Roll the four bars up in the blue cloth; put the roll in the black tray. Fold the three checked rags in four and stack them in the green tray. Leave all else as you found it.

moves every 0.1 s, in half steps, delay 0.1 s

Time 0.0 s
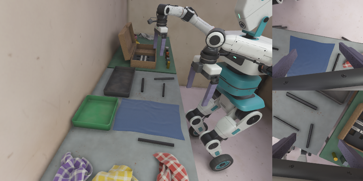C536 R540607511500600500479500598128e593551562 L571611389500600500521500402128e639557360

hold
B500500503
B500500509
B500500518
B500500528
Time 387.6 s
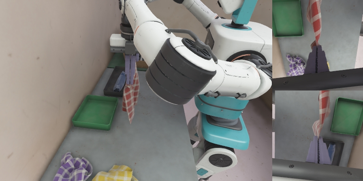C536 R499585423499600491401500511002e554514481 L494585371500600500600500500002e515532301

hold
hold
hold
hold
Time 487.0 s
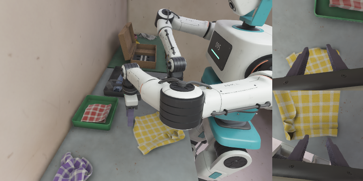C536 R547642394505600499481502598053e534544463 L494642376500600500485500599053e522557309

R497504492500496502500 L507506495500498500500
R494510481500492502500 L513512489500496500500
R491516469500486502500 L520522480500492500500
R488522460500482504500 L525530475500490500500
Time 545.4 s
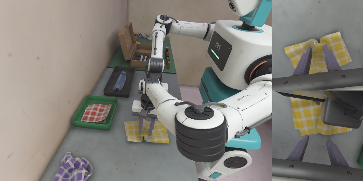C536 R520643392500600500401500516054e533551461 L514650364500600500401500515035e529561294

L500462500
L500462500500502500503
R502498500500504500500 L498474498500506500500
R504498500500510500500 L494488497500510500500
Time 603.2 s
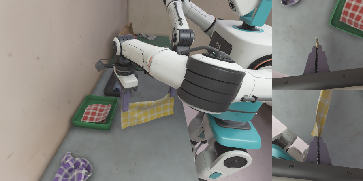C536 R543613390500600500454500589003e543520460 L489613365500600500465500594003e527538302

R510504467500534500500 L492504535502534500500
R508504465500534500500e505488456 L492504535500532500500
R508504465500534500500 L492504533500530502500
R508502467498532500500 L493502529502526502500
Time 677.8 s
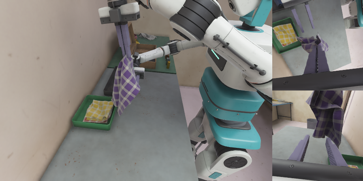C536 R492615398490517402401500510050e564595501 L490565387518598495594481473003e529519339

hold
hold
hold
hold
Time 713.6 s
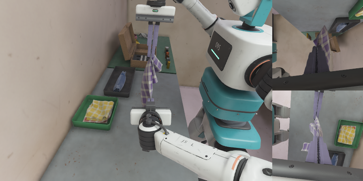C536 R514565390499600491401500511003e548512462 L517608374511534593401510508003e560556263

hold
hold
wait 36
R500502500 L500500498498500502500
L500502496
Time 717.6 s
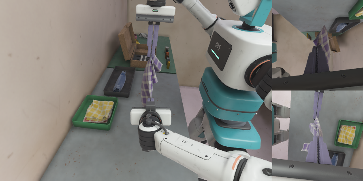C536 R514565390499600491401500511003e548512462 L517608374511534593401510508003e560556263

R502506502498500500500 L501504494496500502500
R504508502498502502500 L501504492492500503500
R504510504496502502500 L501504490489502505500
R506512505496502500500 L501506488487502507500
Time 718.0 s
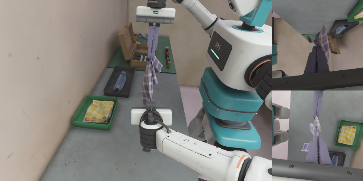C536 R514566391499599490401500512003e548513463 L517609372510539592401508507003e561556263

R506516505496504500500 L502508486485502506500
R506518505496504500500 L502508484483502506500
R508520505496504500500 L502508482483504506500
R508520505496504500500 L500506482483504508500
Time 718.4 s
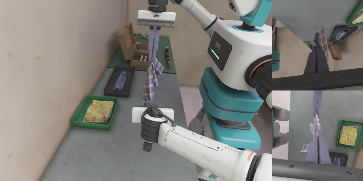C536 R515570392499599487401501514003e548514467 L517610369509549586400504508003e562554262

R508520505496504500500 L500506484481504508500
R508520505496504500500 L502506484479504508500
R508522505496504500500 L502504486481506508500
R507522507496506500500e504502519 L500502486481506508500
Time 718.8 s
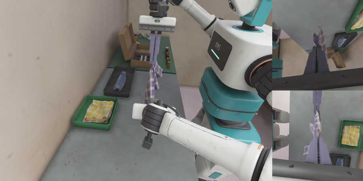C536 R517574393498599484402501518003e547516472 L517612365509562578401499511003e563551262

R507524507496506500500 L498500486479506508500
R509528507498506500500 L496500485477506509500
R511534507498506500500 L492500485475506509500
R511536505496508502500 L490500485473508509500
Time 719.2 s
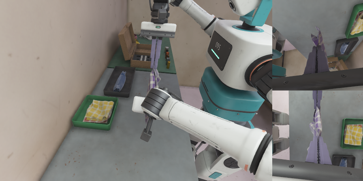C536 R519580394498598482402502522003e548517476 L516612362507574567401495516003e562547263

R511540507496510502500 L488498485471510509500
R513544508498510502500 L484498484469510511500
R513544508498510502500e504506515 L482498484469510511500
R515542506498510500500e506502515 L482498484469512511500
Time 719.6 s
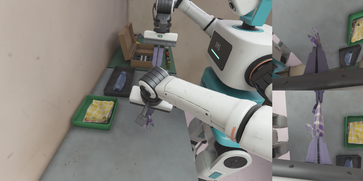C536 R522589395495598480404501529003e548520480 L513612359505587548403493524003e556540267

R515540506498512502500 L481498488471514509500
R515540506498514502500 L481498492473514509500
R514536504498514500500 L481500494475516507500
R514530500498516500500 L482500498479518508500
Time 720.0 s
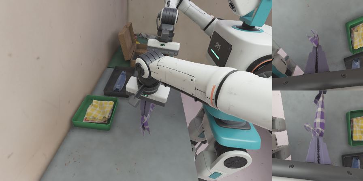C536 R525598397492597479407501538003e549521483 L509611356503596528407493536003e549532275

R517524496498518500500 L482500502481520506500
R519522494500520500500 L481500504483522506500
R519520490502526498500 L479502510485526506500
R522520486502530496500 L478502514487530507500
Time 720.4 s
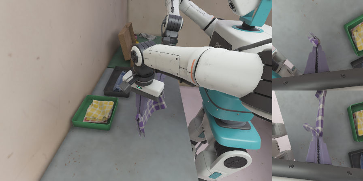C536 R528604396489597479414501551003e549521482 L505611357502599514414494551003e543527284

R522518484502534496500e498476464 L478502518487534507500
R522516480502536496500e499474456 L478502520487536505500
R520514480502536496500e499476452 L480504520490536503500
R519514478502536498500e499480452 L479504522492534503500
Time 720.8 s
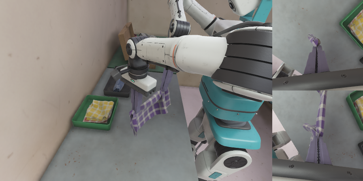C536 R533608392487598484430502571003e548516474 L500612361501600504431498572003e537525294

R516512480502536498500e499482454 L481502522494534503500
R514510479500534498500 L486502521496534502500
R512506479500534498500 L488504521500532500500
R511506477500534498500 L490504521500532500500
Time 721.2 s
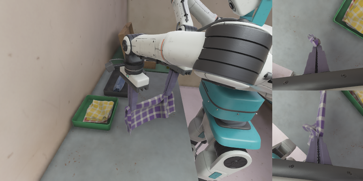C536 R537610387485598489451502587003e548512464 L497612365500600500451500587003e532526301

R509506475500534498500 L491504523500534502500
R507504473500534498500 L491504527500536502500
R507504473500536498500 L493506529502536500500
R507504473502536500500e510488447 L493504527502536500500
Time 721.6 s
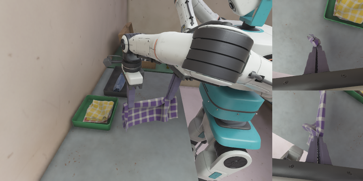C536 R538611382484599494475502597003e548510454 L495613371500600500476500597003e529528306

R505504472502534500500e512488447 L495504526500534500500
R505504474500530500500 L495504526500530500500
R504504478500526500500 L495504524500526500500
R504502482500522500500 L496504520500522500500
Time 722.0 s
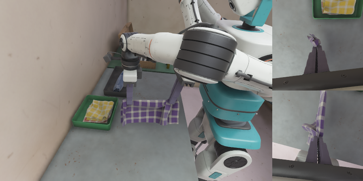C536 R540612376483599499500500600003e550508443 L494614376500600500500500600003e527530310

R504502486500516500500 L496502514500516502500
R503500490500510500500 L497502508502510502500
hold
hold
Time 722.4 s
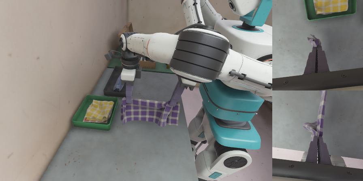C536 R540612374483598502511500599003e551508437 L493615379500600500511500599003e526531313

L498500500500500500500
hold
hold
hold
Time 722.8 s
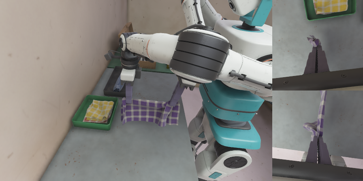C536 R540612374483598502511500599003e551508437 L493615379500600500511500599003e526531313

hold
hold
hold
hold
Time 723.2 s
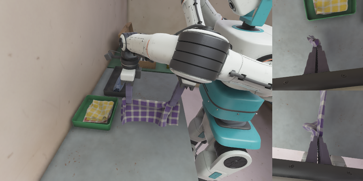C536 R540612374483598502511500599003e551508437 L493615379500600500511500599003e526531313

hold
hold
hold
hold
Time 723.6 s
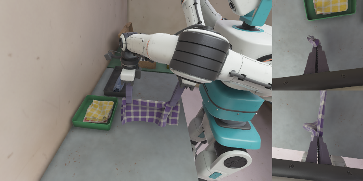C536 R540612374483598502511500599003e551508437 L493615379500600500511500599003e526531313

hold
hold
hold
R500520498 L498516498
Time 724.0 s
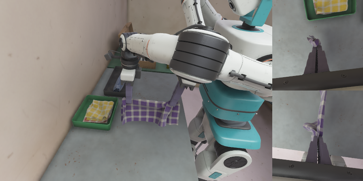C536 R540612374483598502511500599003e551508437 L493615379500600500511500599003e526531313

R500542496498500496500e479530490 L498536496
R501560494499500494500e467550490 L499552494
R500568496499500494500e460562494 L498556496
R504562504496500496500e463558508 L500552504
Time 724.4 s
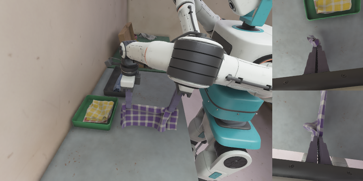C536 R540622373485599501511500599003e548514436 L493623378500600500511500599003e525534313

R504550515492500495500e473540521 L500542516
R503542527490500497500e482522532 L501534526
R502540532488498497500e486516539 L503532530
R504540533489498495500 L504534535498500502500
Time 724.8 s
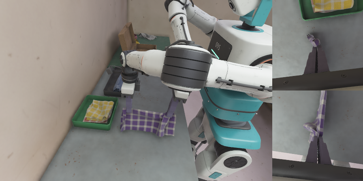C536 R540632376488599496511505599003e542522439 L493632382500600500511500599003e522539316

R506538535491500495500 L502536534
R506536537490500497500 L502534534496500502500
R506534537490500497500 L504534537496500502500
R506534539491500495500 L504534539496500502500
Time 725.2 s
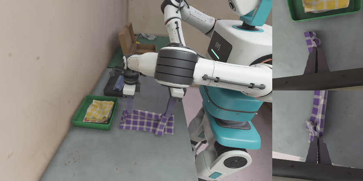C536 R541641384490599488510513599003e539526448 L494640389500600498511502599003e520543325

R506536539491498495500 L504536539496500502500
R506538541491498495500 L504538541496500502500
R507540545489500495500 L505540545496500502500
R507540547489500495500e498544572 L503542547496500502500
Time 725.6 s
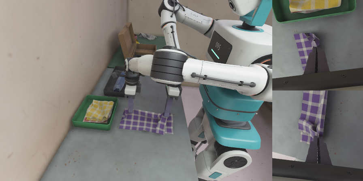C536 R542649393494598480510520597003e537531459 L495648398499600494511506599003e519549336

R507538545489500495500e502562587 L503542545
R504532537492500497500e507564581 L502532534498500502500
R503522527494500497500e511552564 L501522524
R503510512e507526531 L501510512
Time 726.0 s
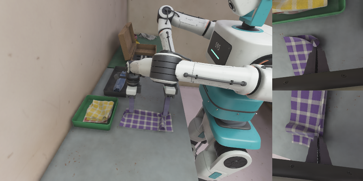C536 R543656401496596473511527596003e538542476 L496656406499600492511508599003e520556348

Re501506506 L500502504500500500500
hold
hold
hold
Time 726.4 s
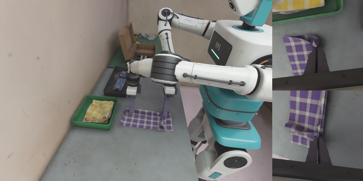C536 R543657402497596472511528595003e539546480 L496657408499600491511509599003e521557350

hold
R504500502500500500507e503508510 L500500502500500500507
R505500507500500500517e504512515 L499500506500500500517
R509498509e506512517 L499496510
R509492509502500500500e508512523 L501492512
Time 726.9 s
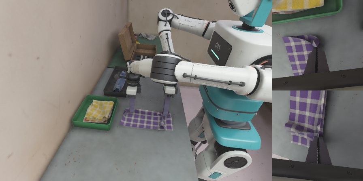C536 R544657403497596472511528595011e539547481 L496657408499600491511509599003e521558351

R511478509508500499500e505502511 L500480514504500500500
R515466512514500498500 L498466516510500499500
R513460509518500498500 L498460514512500497500
R511464507518500498500 L499464510510500499500
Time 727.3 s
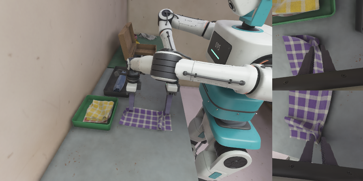C536 R547652405498597478511523597020e540546483 L496652412499600495511505599020e521555350

R508478505 L499478506506500499500
R504494502504500500500
R500500500 L500500502
hold
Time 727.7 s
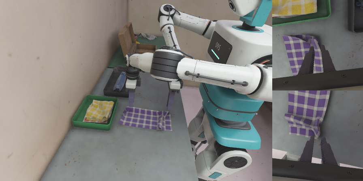C536 R548647406498599486511514598020e539541479 L496647413500600500511500599020e520553347

R500500500500500500503
R500500498
R498500496500500500506 L500502500500496502500
R497500494 L500502498500492502500
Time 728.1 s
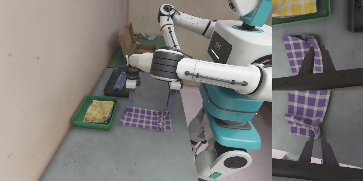C536 R548647406498599486511514598026e539541479 L496647413500600500510500599020e520553347

R497500492502500498504 L500500498500488502500
R497500490504500498500 L500498500502484502500
R498500486504500500503 L500500500502482502500e500490500
R496502483504500500500 L500500498500478502500
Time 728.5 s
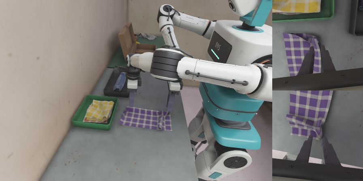C536 R548647404499599488511512599033e538541476 L496647413498600500500500600020e520552347

R496502483504500500503 L502500498500474502500
R496502483504500498500 L502502498502472502500
R494500481504500498503 L500500498502470504500
R494500479504500500500 L502500498502468504500
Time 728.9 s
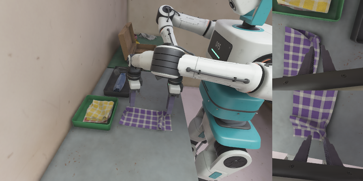C536 R547648400499600491511509599039e536541470 L496648412497600501480499598020e520550347

R496500479504500500504 L502500498502466504500
R496500481504500498500 L500502498502466504500
R494500481504500498503 L502502498504464502497
R494500481504500500500 L504502498504464502500
